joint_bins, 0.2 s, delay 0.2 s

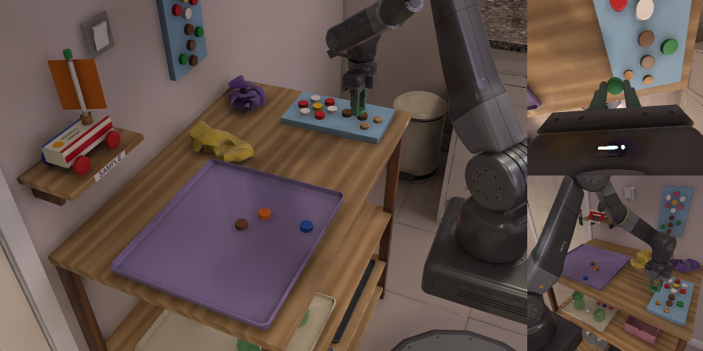R joints 31 42 84 0 55 -23, 469 -318 942, 0 1 -100, -14 -99 -1, 29. Torso joints 482. Base. Camera 61 966 1750, 39 -69 -61, -89 -45 -6

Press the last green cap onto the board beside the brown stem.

129 133 129 126 123 118 1 128 128 128 128
